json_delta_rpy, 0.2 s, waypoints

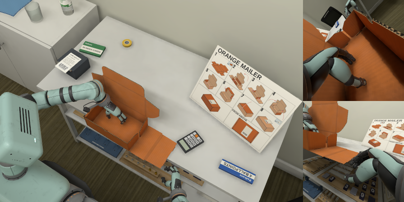R 416 -319 755, 18 68 -71, 94 9 33, 27, tips 13 20 104, 18 60 105, 3 60 105. L 522 11 764, 1 0 -100, -15 99 0, 54, tips 13 -5 104, 17 -71 105, 3 -71 105. Base. Camera 8 -496 1989, 47 29 -84, 52 -85 0

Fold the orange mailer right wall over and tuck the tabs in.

{"right": {"position": {"x": 1.3, "y": 32.4, "z": -49.9}, "rotation": {"roll": 0.4, "pitch": -0.5, "yaw": -0.3}, "grip": 0.40, "thumb": {"thumb_x": 0.0, "thumb_y": -3.0, "thumb_z": 0.6}, "index": {"index_x": 0.0, "index_y": 2.2, "index_z": 0.3}, "middle": {"middle_x": 0.0, "middle_y": 1.7, "middle_z": 0.3}}, "left": {"position": {"x": -0.3, "y": 0.9, "z": -6.7}, "rotation": {"roll": 0.0, "pitch": 0.2, "yaw": 0.0}, "grip": 0.66, "thumb": {"thumb_x": -0.2, "thumb_y": -3.6, "thumb_z": 0.1}, "index": {"index_x": 0.7, "index_y": -1.1, "index_z": 0.1}, "middle": {"middle_x": 0.8, "middle_y": -2.9, "middle_z": 1.1}}, "base": {"forward": -0.1, "left": -0.1, "turn_left": 0.0}}
